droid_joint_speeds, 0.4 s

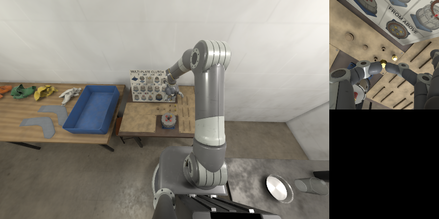R joints -3 43 12 99 -26 46 66, 618 120 110, 1 0 -100, 56 -83 1, 5, tips 0 -16 158, 30 106 170, 0 12 160, -30 106 170. Torso joints 844. Camera 10 159 874, 55 1 -84, 3 -100 0

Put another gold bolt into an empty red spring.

[0.35, -0.32, 0.47, 0.23, -0.33, 0.21, -1.51, 1.00, 0.000, 0.000, 0.000, 0.000, -0.004, 0.001, 0.000, 0.000, 0.000, 0.000, -0.004, 0.001, -0.001]
